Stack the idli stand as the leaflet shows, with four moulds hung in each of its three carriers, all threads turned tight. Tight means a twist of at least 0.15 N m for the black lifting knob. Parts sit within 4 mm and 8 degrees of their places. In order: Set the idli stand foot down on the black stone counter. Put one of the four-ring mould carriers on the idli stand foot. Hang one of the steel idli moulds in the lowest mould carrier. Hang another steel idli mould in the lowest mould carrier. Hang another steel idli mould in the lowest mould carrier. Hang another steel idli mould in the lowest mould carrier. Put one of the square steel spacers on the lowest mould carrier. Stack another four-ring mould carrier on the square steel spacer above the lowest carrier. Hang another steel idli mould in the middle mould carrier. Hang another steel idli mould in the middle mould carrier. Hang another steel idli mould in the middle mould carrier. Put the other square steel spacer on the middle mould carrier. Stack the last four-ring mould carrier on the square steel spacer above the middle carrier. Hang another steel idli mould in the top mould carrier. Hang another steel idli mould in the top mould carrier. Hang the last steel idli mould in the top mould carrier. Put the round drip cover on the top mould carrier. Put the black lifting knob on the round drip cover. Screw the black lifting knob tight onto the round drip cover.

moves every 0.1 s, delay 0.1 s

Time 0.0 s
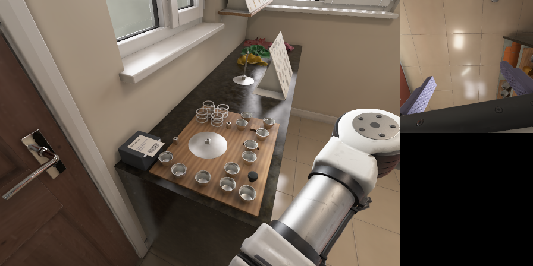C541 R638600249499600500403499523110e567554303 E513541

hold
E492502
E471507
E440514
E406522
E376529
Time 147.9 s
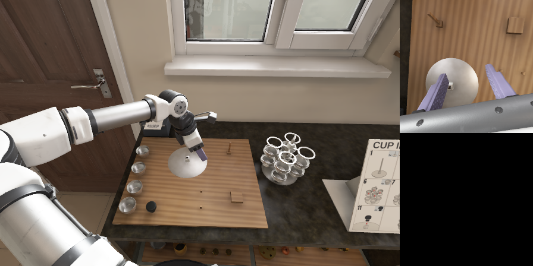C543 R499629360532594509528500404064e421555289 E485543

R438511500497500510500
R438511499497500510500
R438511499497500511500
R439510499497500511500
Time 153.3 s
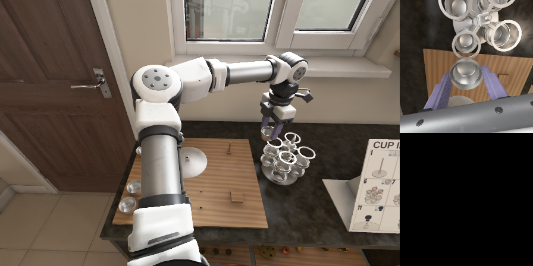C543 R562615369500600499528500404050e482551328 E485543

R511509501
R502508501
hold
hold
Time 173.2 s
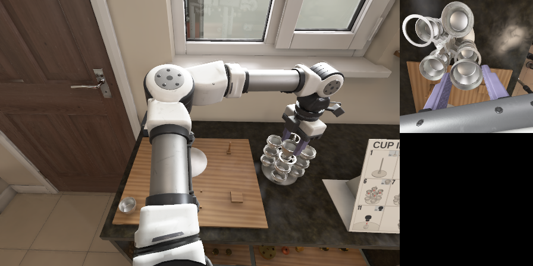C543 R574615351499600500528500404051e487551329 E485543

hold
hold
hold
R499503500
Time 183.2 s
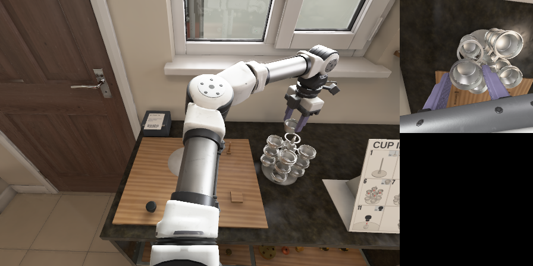C543 R584614376499600500528500404053e506557331 E485543

R502508499
R500503499
hold
hold
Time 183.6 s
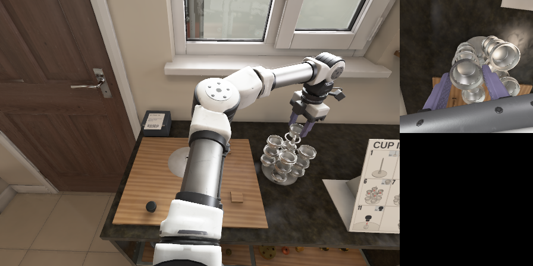C543 R587617374500600500528500404053e508559331 E485543

R500503501
R500507501
R500512501
R500516501
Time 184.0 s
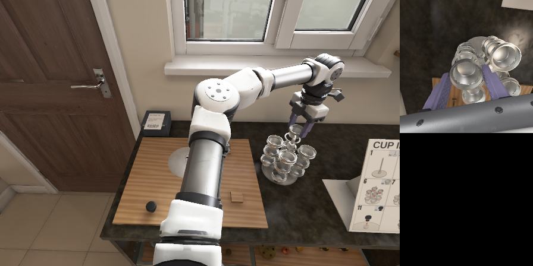C543 R587618374500600500528500404053e508559331 E485543

R499516501
R500514501
R500509500
R500505500500500500511
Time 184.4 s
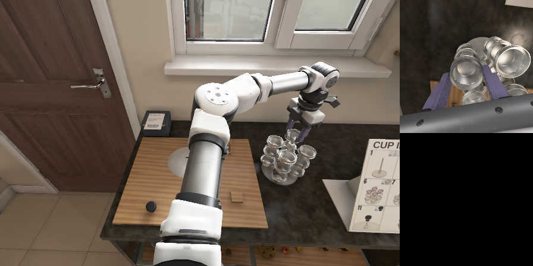C543 R587625375500600500528500404053e508562332 E485543

R500502500
hold
R500501500
hold
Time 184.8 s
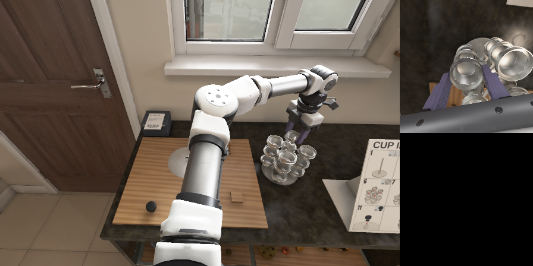C543 R587626375500600500528500404055e508563332 E485543

hold
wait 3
R500494500
R499488500
R496480502500500498500
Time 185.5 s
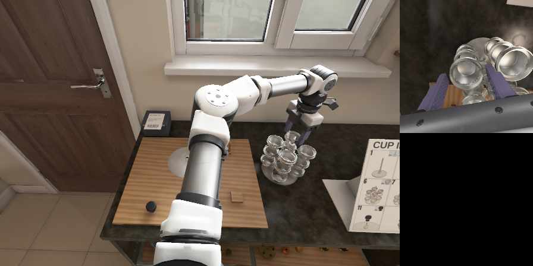C543 R587626375500600500528500404064e508563332 E485543

R491476505501501497500
R482478509501502496500
R473484512502503494500
R464492516502503492500
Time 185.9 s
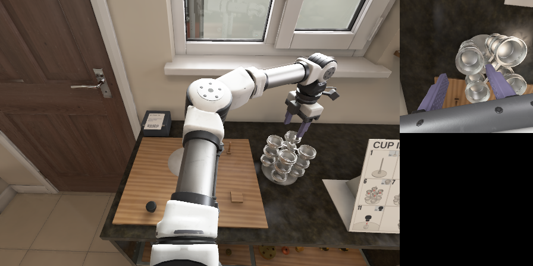C543 R584617376503600501527500404064e503559332 E485543

R457498516502503490500
R453504514502504489500
R450509510502504489468
R450511505502504489500
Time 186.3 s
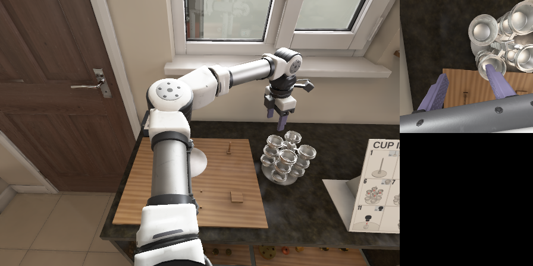C543 R567615383517599504522500402064e482560331 E485543

R450513500502504488500
R450515496502505488500
R450518493502505489500
R450519491501504489500
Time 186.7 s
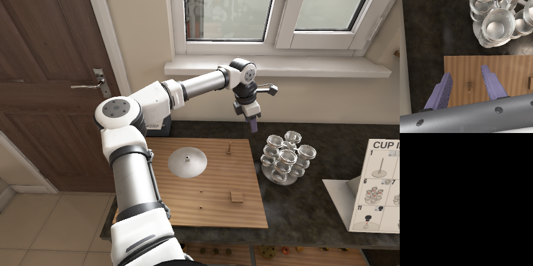C543 R547620383533594506516500401043e456567324 E485543

R449519491501504489500
R449518491501504489500
R449518491501504489500
R450518490500504489500
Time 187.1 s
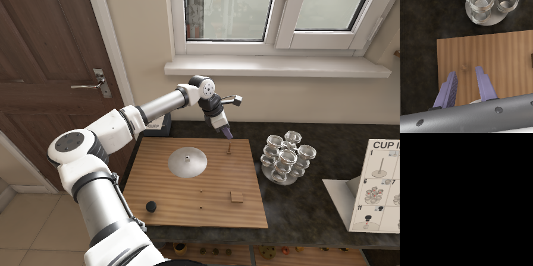C543 R526628380548588506510501401032e436580312 E485543

R450518490500505489500
R449518490500505489500
R450518490500504489500
R455519491500503490500
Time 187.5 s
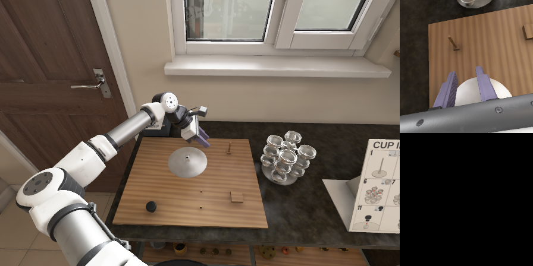C543 R506635376562579503504500400032e423594297 E485543

R463521493500503492500
R477520496500502495500
R489516498
R498509499
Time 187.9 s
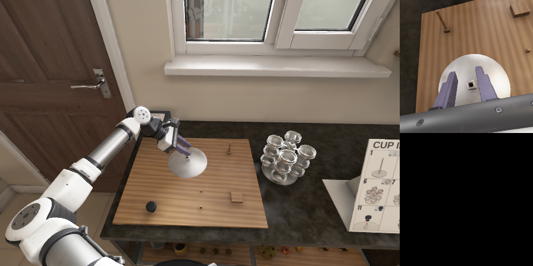C543 R491643373571571501501501400032e420604287 E485543

hold
R500501500
hold
R500501500
R500504500
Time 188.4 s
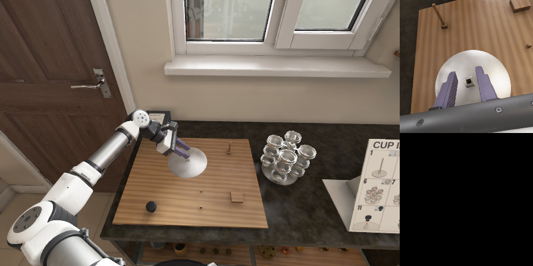C543 R490645373571571501500500400032e420605287 E485543

R501508501
R501513501499499500500
R501516501
R501516501
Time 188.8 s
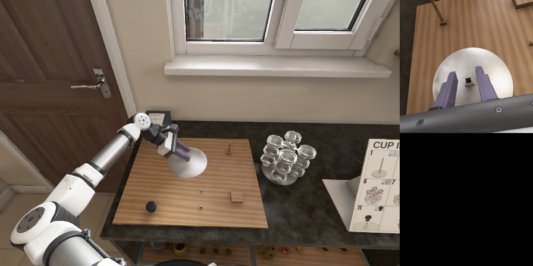C543 R490649373571571500501500400032e420607287 E485543

R500514500
R500510500
R500505500500500500468
R500502500
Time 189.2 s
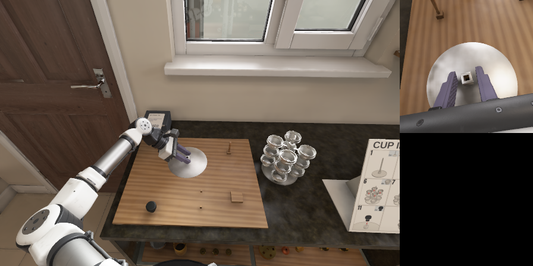C543 R490654373571570501501499400032e421609287 E485543

R500502500
hold
hold
hold
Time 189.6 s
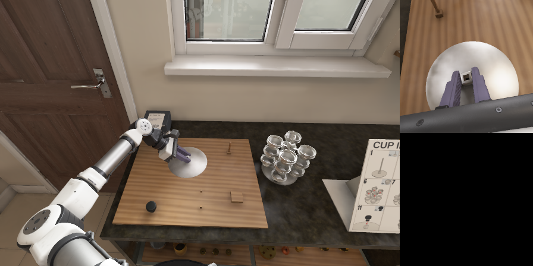C543 R490655373571570500501499400018e422610287 E485543

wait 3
R500494500
R501487500
R504477499
R509470497500499500500
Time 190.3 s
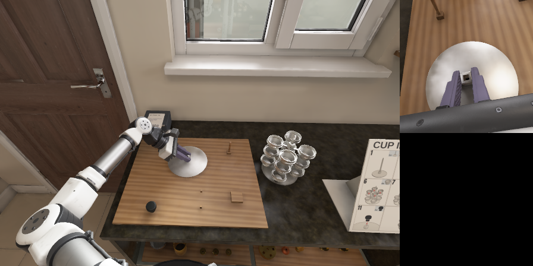C543 R490653373571571500501500400018e421609287 E485543

R521467494500497500500
R534468491500496500500
R544471489500495499500
R547471488500495499500
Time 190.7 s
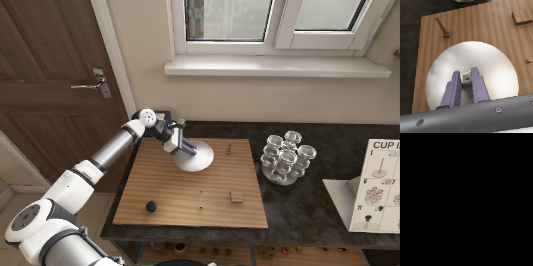C543 R498640371570571503505500400018e420603287 E485543

R548472487500494499500
R548471487501494500500
R548471487501494500500
R549471487500495500500
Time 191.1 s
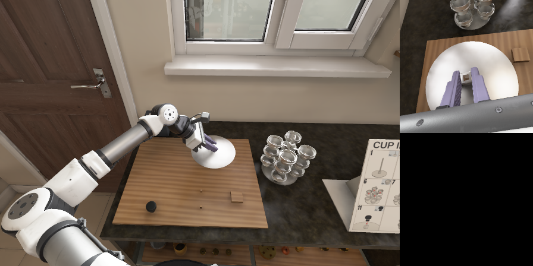C543 R518629366570571509513500401018e420597291 E485543

R548472487500495499500
R548472487500495499500
R546472488500494499500
R545473488500495500500
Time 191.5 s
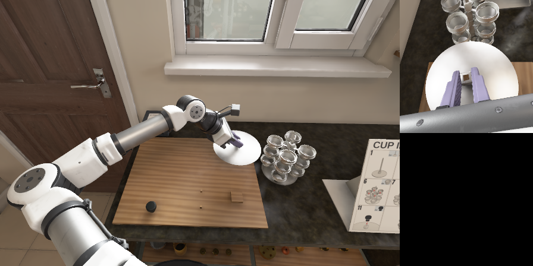C543 R537617361569571514520500402018e424586299 E485543

R538477490500496500500
R530482492500497500500
R520487495500497499500
R513492496
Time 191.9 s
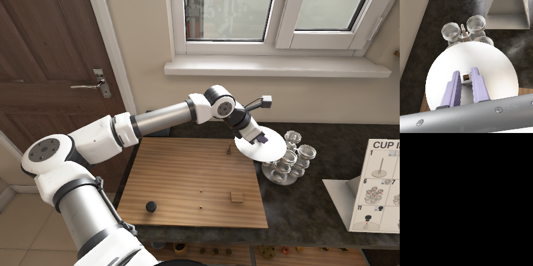C543 R553608356568571519527500404018e432575308 E485543

R506496498
hold
hold
hold
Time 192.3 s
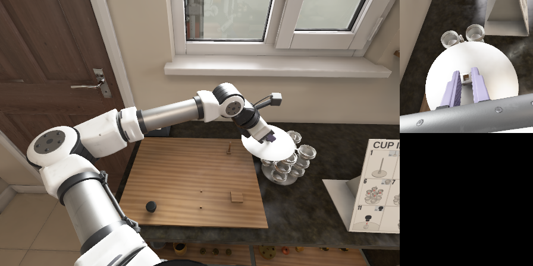C543 R557606355568571520528500404018e434573310 E485543

R504500502
R510500503
R520500506
R527500508501500500500
R531499509
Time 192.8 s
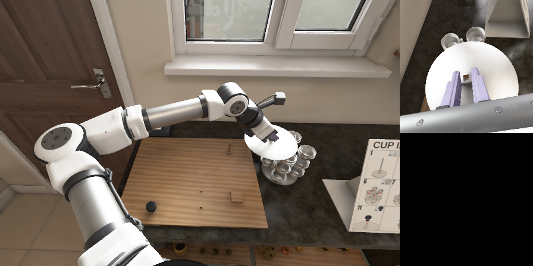C543 R561606357568571519528499404018e437572313 E485543

R531499509
R531500509
R530500509
R526501508
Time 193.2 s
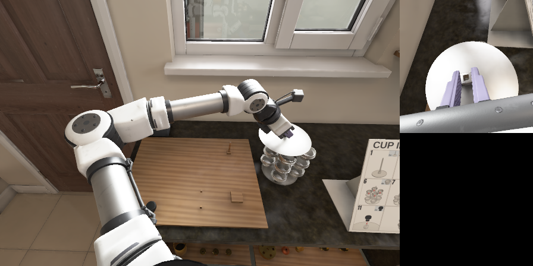C543 R573606361568571520528500404018e448570320 E485543

R521502507
R513504504
R507506502
R502507501
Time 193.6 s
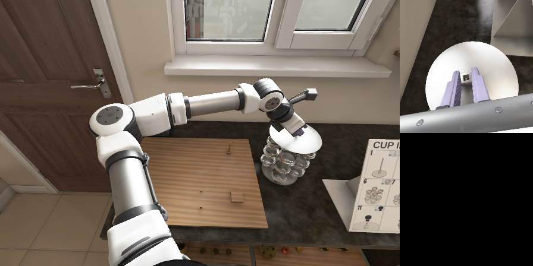C543 R582608363568571520528500404018e456570325 E485543

R500507500
R499506500
R499505500
R500503500
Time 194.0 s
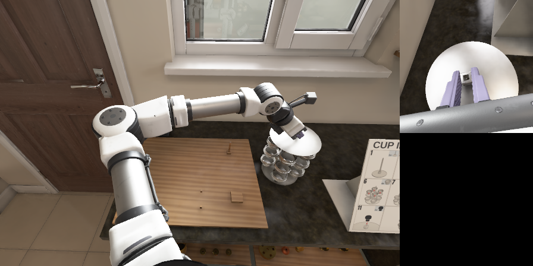C543 R583611363568571520528500404018e457571325 E485543

hold
hold
hold
R499501500
R499504500
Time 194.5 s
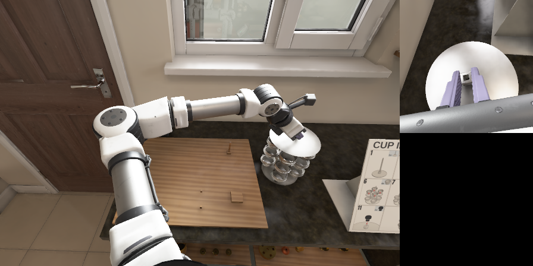C543 R583611363568571520528500404018e457572325 E485543

R500508500
R500510500
R500511500
R500511500
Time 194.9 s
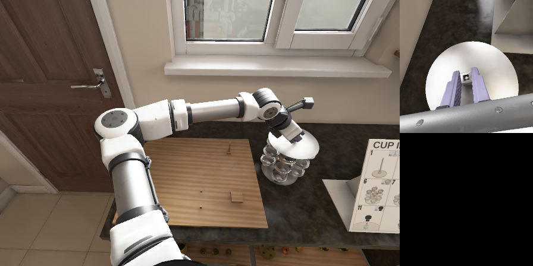C543 R583615363568571520528500404018e457573325 E485543

R500508500
R500505500500500500514
R500503500
R500502500
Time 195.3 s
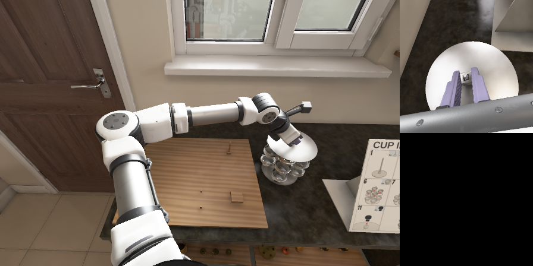C543 R583618363568571520528500404018e457575325 E485543

hold
hold
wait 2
R496496498
R490491497
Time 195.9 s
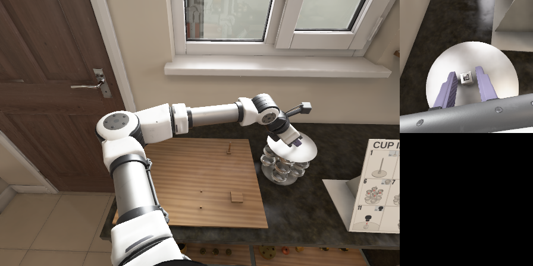C543 R583618363568571520528500404032e457575326 E485543

R481484494
R474481492499500501500
R464489488498500504500
R455500485498500507500
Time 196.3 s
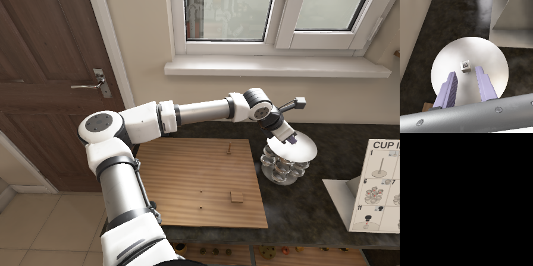C543 R574612361567571520528500404032e450573322 E485543

R448510482497500509500
R444515480497500511500
R442517480496500512500
R442517480496500512516
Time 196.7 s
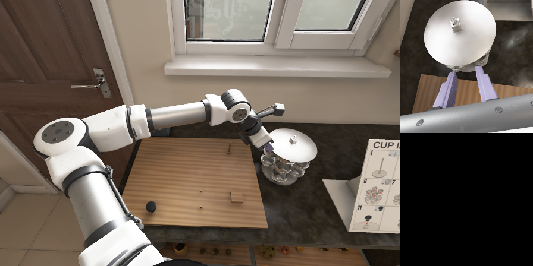C543 R553616353557580517528500404032e437569312 E485543

R442518479496500511500
R442518479496500511500
R441518479496500512500
R441517480496500512500
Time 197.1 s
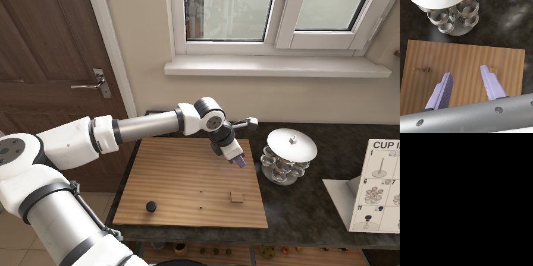C543 R530623345545588513529500404048e425567298 E485543

R441517480496500512500
R442517479496500512500
R441517479496500512500
R441517479496500511500
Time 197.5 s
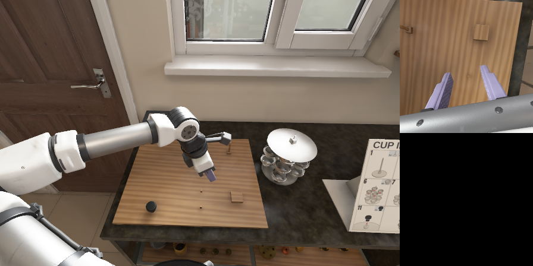C543 R506629337530595509529500404048e416564283 E485543

R441516479496500511500
R442516479496500512500
R442515480497500512500e492494463
R443516480497500511500
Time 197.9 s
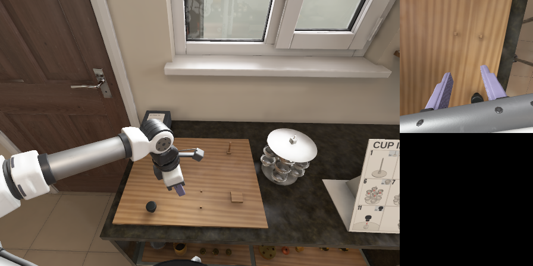C543 R482636328515599504529500404048e410561266 E485543

R447518481497500510500
R454519484497500509500
R471518490498500506500
R487516495499500503500
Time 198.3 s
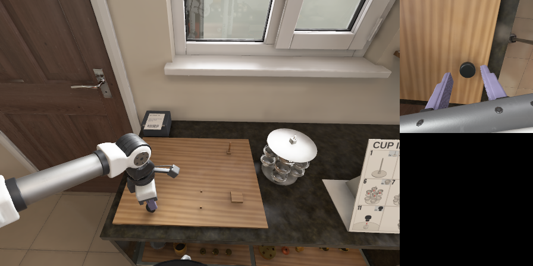C543 R462643321502600501529500404048e408560253 E485543

R497510499
R499504500500500501500
hold
hold
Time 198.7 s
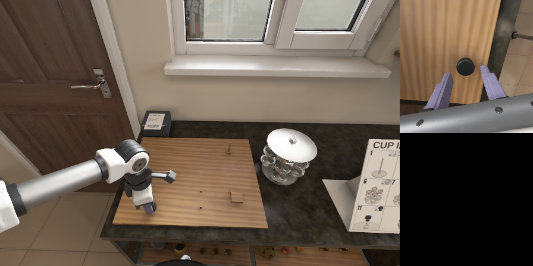C543 R460647321500600500529500404048e408561252 E485543

R501505501
R502510501
R502515501
R501517501
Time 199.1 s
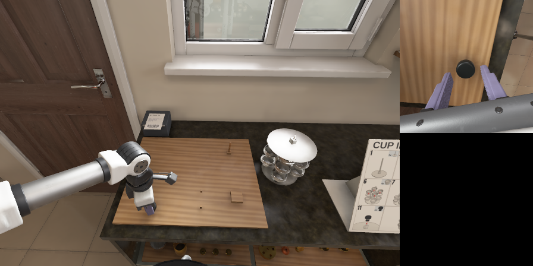C543 R461650321500600500529500404048e408562253 E485543

R500513501
R500507501500500500460
R500503500500500500460
R500502500500500500460
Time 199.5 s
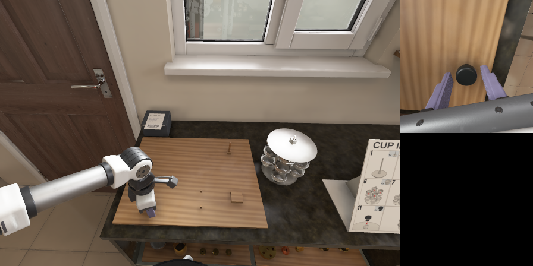C543 R461654321500600500529500404048e407565255 E485543

hold
R500501500500500500467
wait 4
R500495500
R501488500
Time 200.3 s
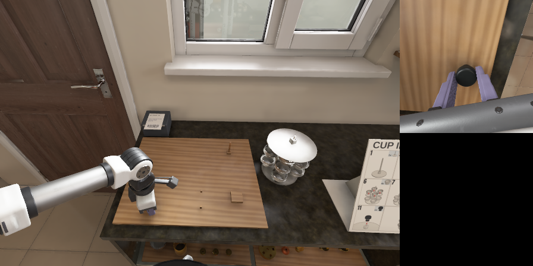C543 R461655321500600500529500404032e407565255 E485543

R503478501500498500500
R508473503500496500500
R518474506500491500500
R529480510500486500500
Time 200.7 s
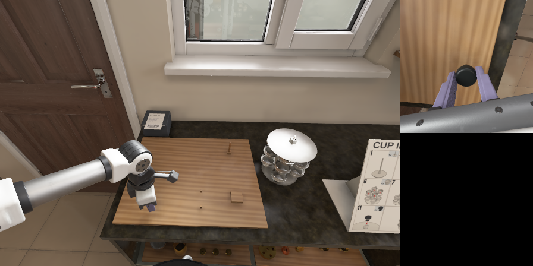C543 R462647322500600500531500405032e408561255 E485543

R537485513500483500500
R539486514500481500500
R540486514500480499500
R540486514500480499500
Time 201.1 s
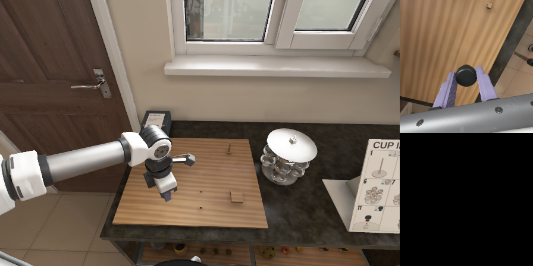C543 R475640326499600500552500414032e412556268 E485543

R540487514500481499500
R540487514500481500500
R540486514501481500500
R540486514501480500500e521501536
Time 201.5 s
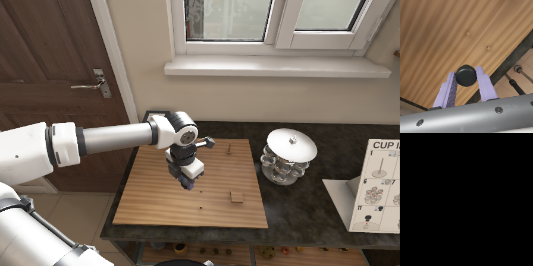C543 R492634332500600499573500432032e419553284 E485543

R540487514500480499500e520511536
R540487514500480499500e524506535
R540487514500481500500e528494532
R540486514501481500500e532490530
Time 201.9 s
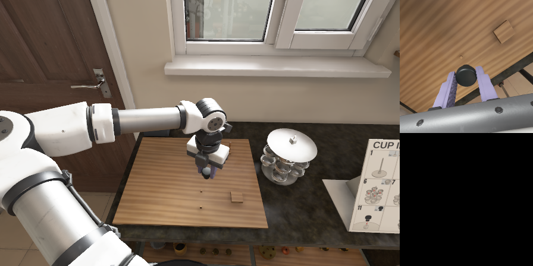C543 R508629338500600499589499455032e428554298 E485543

R540486514501480500500e531496529
R540486514500480500500e529506529
R540487513500481499500e531506527
R540487513500481499500e533498523
